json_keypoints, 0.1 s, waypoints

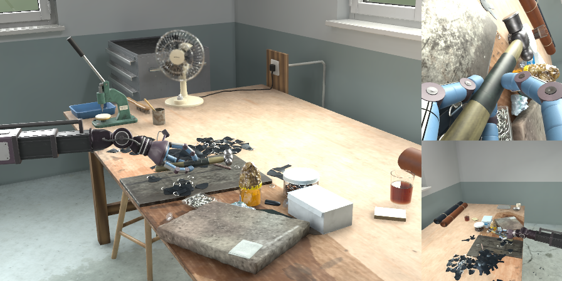R 857 -270 843, 83 -38 -40, -18 -87 45, 21, tips 0 -19 146, 19 10 147, -14 5 146. Camera 206 -1915 1520, 38 87 -32, 91 -41 -3
{"arm": {"points": [757.2, -224.5, 891.7, 860.7, -252.3, 834.0, 853.4, -287.7, 852.4], "thumb": [0.0, -18.8, 146.2], "index": [19.1, 9.5, 146.5], "middle": [-13.8, 5.1, 145.8]}}

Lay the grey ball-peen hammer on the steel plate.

{"arm": {"points": [859.3, -153.4, 884.0, 949.4, -203.5, 819.9, 936.4, -234.2, 836.2], "thumb": [-2.0, 10.4, 128.1], "index": [-8.9, -12.5, 125.5], "middle": [20.4, -9.1, 118.0]}}
